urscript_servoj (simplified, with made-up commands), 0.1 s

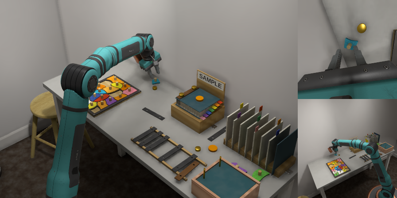R joints -20 23 81 -8 61 -62, 896 272 55, 28 -2 -96, -96 8 -28, 35. Base. Camera -379 -1063 1212, 55 60 -58, 72 -70 -4
servoj([-0.3451, 0.4050, 1.4198, -0.1350, 1.0591, -1.0874])
rq_move(173)
set_base([0.000, 0.000, 0.0000])

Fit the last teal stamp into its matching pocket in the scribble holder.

servoj([-0.3457, 0.4086, 1.4451, -0.1374, 1.0308, -1.0821])
set_base([0.000, 0.000, 0.0001])
